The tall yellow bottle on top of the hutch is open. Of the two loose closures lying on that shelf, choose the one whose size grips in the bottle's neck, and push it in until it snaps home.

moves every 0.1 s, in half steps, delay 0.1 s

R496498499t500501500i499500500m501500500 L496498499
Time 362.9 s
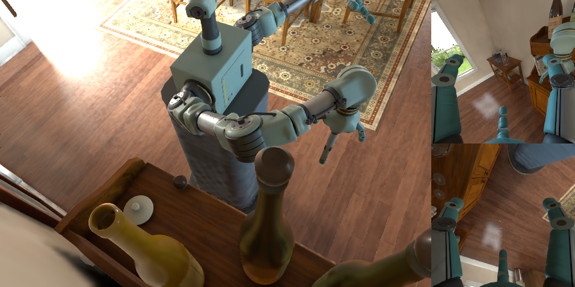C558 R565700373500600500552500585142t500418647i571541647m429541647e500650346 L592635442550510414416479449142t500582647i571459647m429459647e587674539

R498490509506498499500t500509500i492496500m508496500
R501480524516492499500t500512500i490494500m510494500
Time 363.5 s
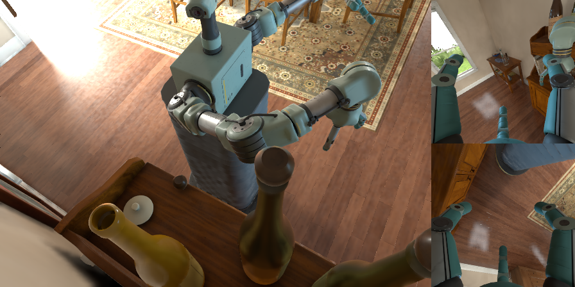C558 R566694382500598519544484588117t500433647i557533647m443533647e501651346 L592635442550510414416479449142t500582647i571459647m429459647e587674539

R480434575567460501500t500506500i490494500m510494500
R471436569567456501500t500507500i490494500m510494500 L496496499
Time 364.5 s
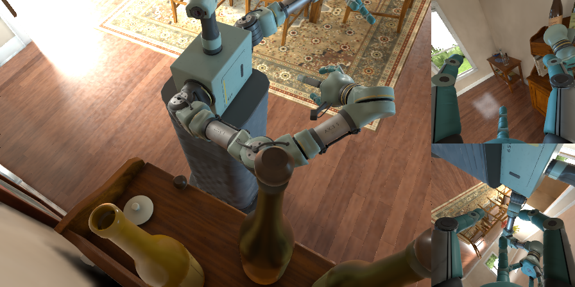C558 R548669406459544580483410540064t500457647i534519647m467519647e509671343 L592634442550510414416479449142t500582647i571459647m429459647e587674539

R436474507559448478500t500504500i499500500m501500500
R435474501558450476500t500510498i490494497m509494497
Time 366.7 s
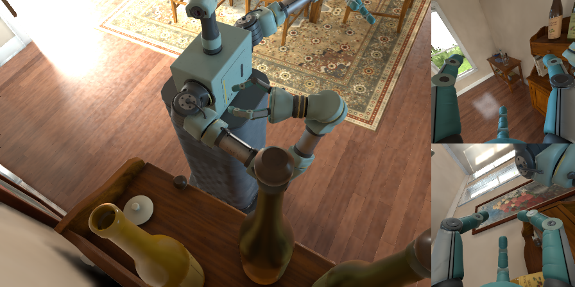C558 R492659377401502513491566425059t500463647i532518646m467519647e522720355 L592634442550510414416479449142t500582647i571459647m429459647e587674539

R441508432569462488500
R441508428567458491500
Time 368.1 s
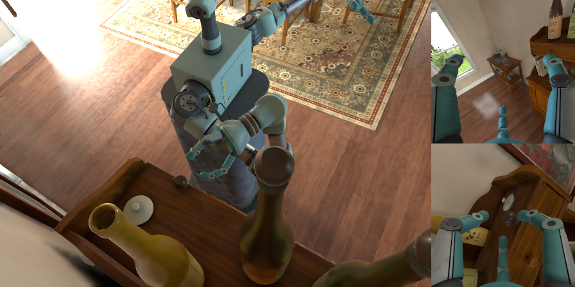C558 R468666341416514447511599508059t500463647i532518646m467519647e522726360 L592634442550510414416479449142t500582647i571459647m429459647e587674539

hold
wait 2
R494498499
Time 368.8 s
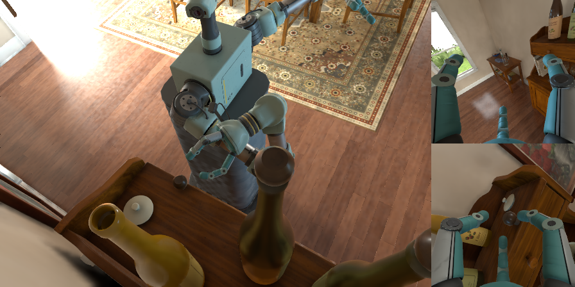C558 R467666341416514447511599508059t500463647i532518646m467519647e522726359 L592635442550510414416479449142t500582647i571459647m429459647e587674539

hold
hold
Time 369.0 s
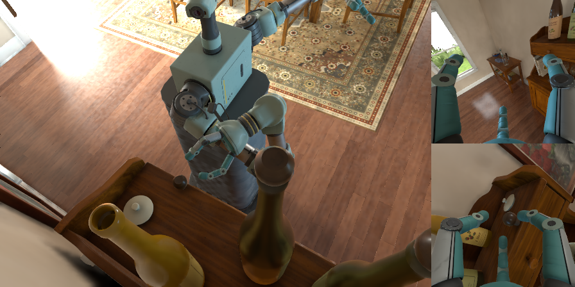C558 R467666341416514447511599508059t500463647i532518646m467519647e522726359 L592634442550510414416479449142t500582647i571459647m429459647e587674539

R488506490t500502499i498499500m503498499
R477514478t500506499i493496499m508496498
R465522468t500502500i498499500m502499500
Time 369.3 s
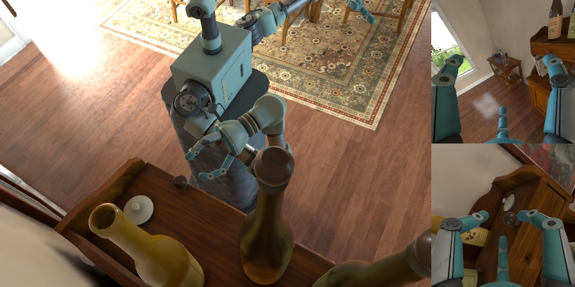C558 R467667341416514447511599508058t500463647i532518646m468518647e521726359 L592634442550510414416479449142t500582647i571459647m429459647e587674539

R460522465t500505499i494497499m506497499
R459518467t500498501i503502501m497502501
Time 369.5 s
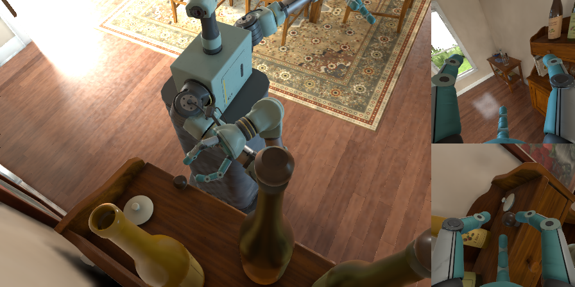C558 R464668338416514447511599507049t500467646i528516646m472516646e519728356 L592635442550510414416479449142t500582647i571459647m429459647e587674539

R462512473
R470508482e473510475
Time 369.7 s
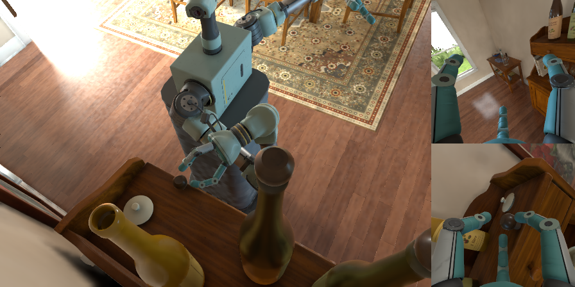C558 R460671335416514447511599508049t500467646i528516646m472516646e515731353 L592634441550510414416479449142t500582647i571459647m429459647e587674539

R477504486
R484502493
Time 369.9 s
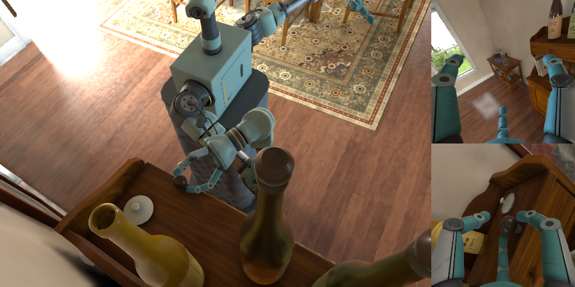C558 R458671333416514447511599508054t500465647i530518647m470517646e513731351 L592634441550510414416479449142t500582647i571459647m429459647e587674539

hold
hold
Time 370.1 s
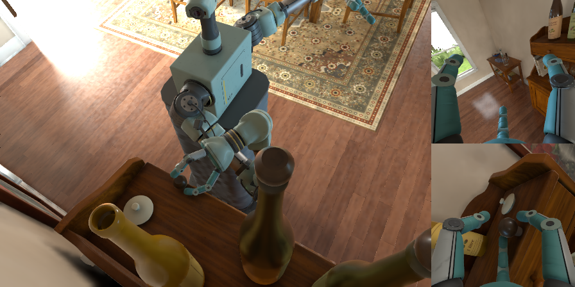C558 R457672332416514447511599508055t500465647i531518647m470518646e512731350 L592634442550510414416479449142t500582647i571459647m429459647e587674539

Rt500505500i496498500m503498500
Rt500513500i489494500m510494500
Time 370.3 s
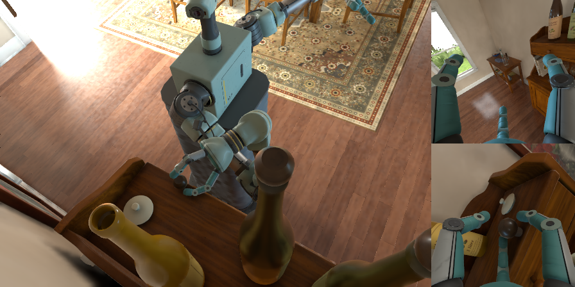C558 R457672332416514447511599508055t500465647i531518647m469518646e512731350 L592634442550510414416479449142t500582647i571459647m429459647e587674539

Rt500513500m510494500
Rt500512500i489494500m510494500
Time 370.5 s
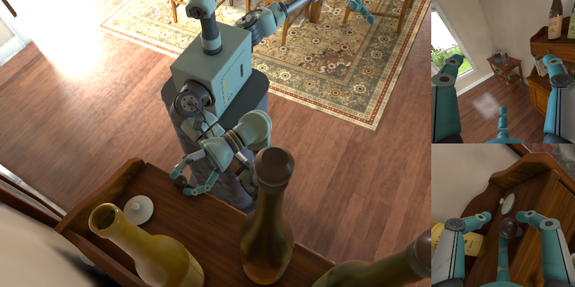C558 R457672332416514447511599508047t500470647i528516647m472516647e512731350 L592634442550510414416479449142t500582647i571459647m429459647e587674539

Ri500500499m500501499
Rt500502499i495498498m505499498
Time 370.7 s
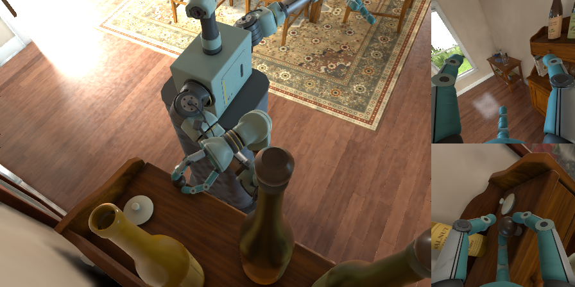C558 R457672332416514447511599508034t500480647i524512648m475512648e512731350 L592634442550510414416479449142t500582647i571459647m429459647e587674539

Rt500503497i490496495m509497496
Rt500506496i486493494m514493495
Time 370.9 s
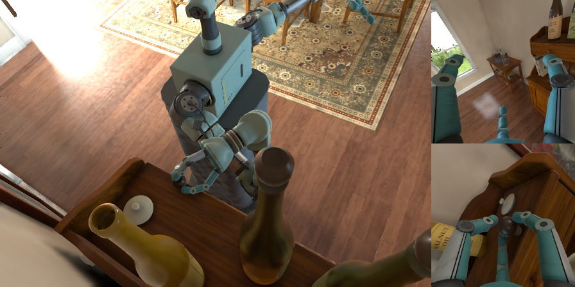C558 R457672332416514447511599508034t500481647i524512647m475513647e512731350 L592634442550510414416479449142t500582647i571459647m429459647e587674539

Rt500507496i485493494m515493494
Rt500504498
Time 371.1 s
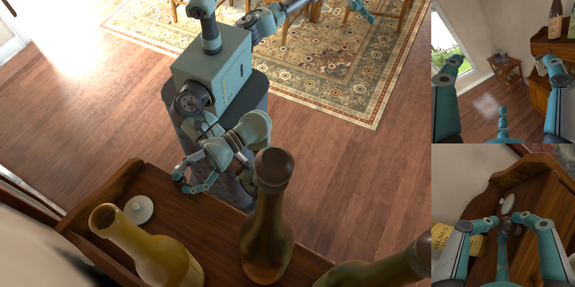C558 R457672332416514447511599508030t500483644i523510646m475511646e512731350 L592634442550510414416479449142t500582647i571459647m429459647e587674539

hold
hold
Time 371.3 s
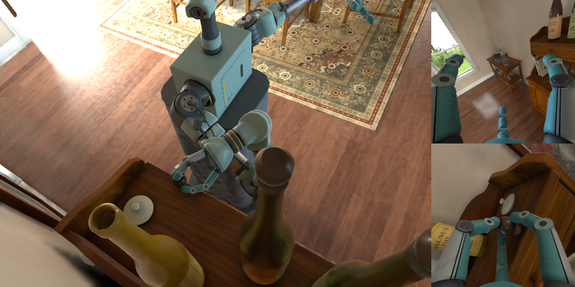C558 R457672332416514447511599508028t500485644i523509646m476510646e512731350 L592634442550510414416479449142t500582647i571459647m429459647e587674539

R496492501i485497495 L496492501
R496480501e500482502 L496480501e502484498
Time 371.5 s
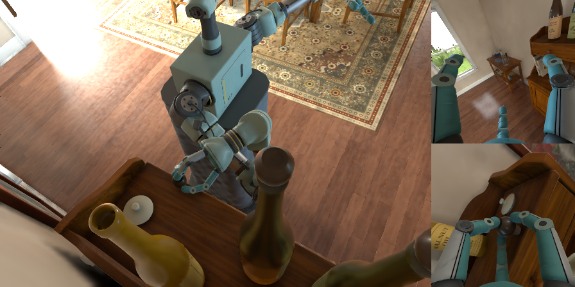C558 R457672332416514447511599508028t500485644i523509646m476510646e512731350 L592634442550510414416479449142t500582647i571459647m429459647e587674539

R496462501e500466502 L496460499e502466498
R496446499e500450500 L496444499e501450496
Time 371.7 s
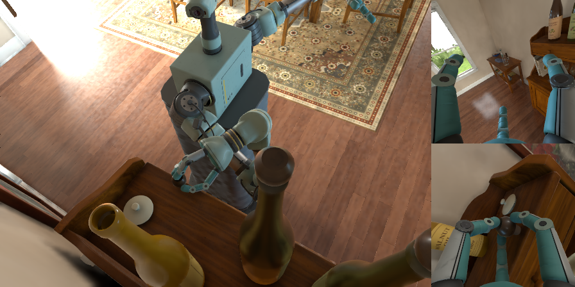C558 R457669332417514447511599508028t500485644i523509646m476510646e512728349 L592632442550510414416479449142t500582647i571459647m429459647e587672539

R496444499e500448500 L494442499e501448496
R496450499e500454502 L496450501e502454498
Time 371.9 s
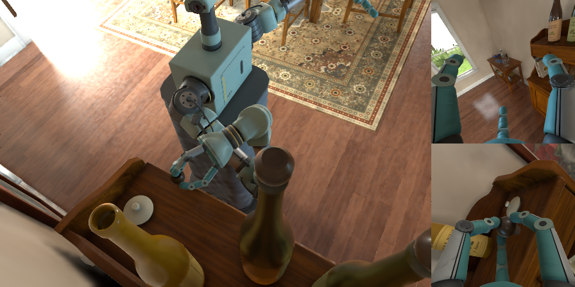C558 R457664332417514447511599508028t500485644i523509646m476510646e512723349 L592626442550510414416479449142t500582647i571459647m429459647e587667538

R496464501e497470505 L496464501e502466502
R498482500e495488505
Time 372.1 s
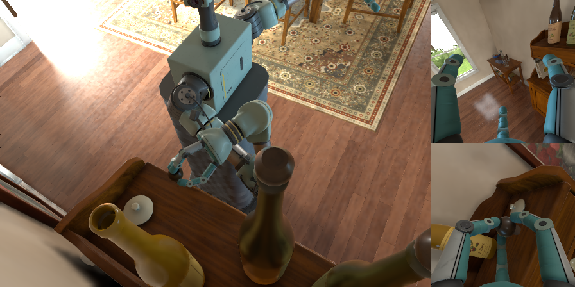C558 R457661332417514447511599508028t500485644i523509646m476510646e512721349 L592623442550510414416479449142t500582647i571459647m429459647e587665538

Rm515496495
hold
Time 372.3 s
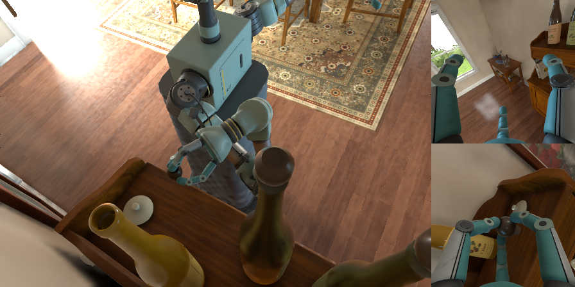C558 R457659332416514447511599508028t500485644i523509646m476510646e512719350 L592622442550510414416479449142t500582647i571459647m429459647e587662539

hold
hold
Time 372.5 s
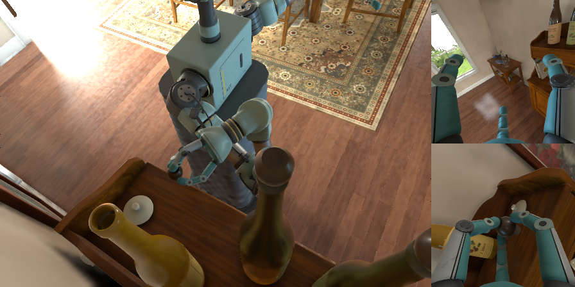C558 R457660332416514447511599508028t500485644i523509646m476510646e512719350 L592623442550510414416479449142t500582647i571459647m429459647e587662539

hold
R494474501500496498500
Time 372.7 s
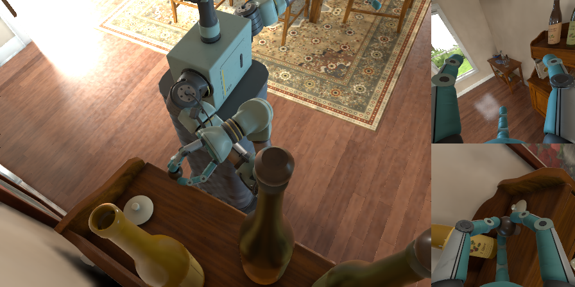C558 R457660332416514447511599508028t500485644i523509646m476510646e512719350 L592622442550510414416479449142t500582647i571459647m429459647e587662539

R494446501500494498500
R496414499502488498500
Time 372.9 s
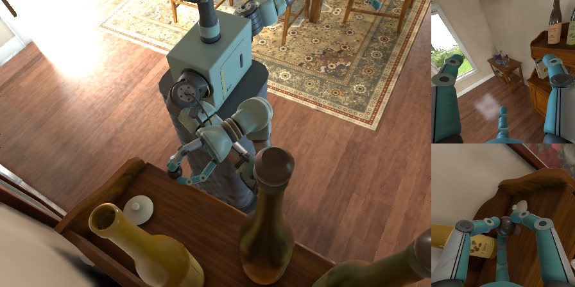C558 R457656332417514445512599508028t500485644i523509646m476510646e513715349 L592622442550510414416479449142t500582647i571459647m429459647e587662539

R497394495502484500500
R498380488502480500500
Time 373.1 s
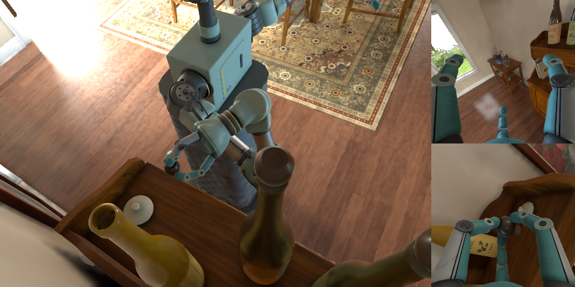C558 R457650332419515443512599509028t500485644i523509646m476510646e515710349 L592622442550510414416479449142t500582647i571459647m429459647e587662539

R496372482500476500500e522360498
R495370475500474500500t500502499e510362498
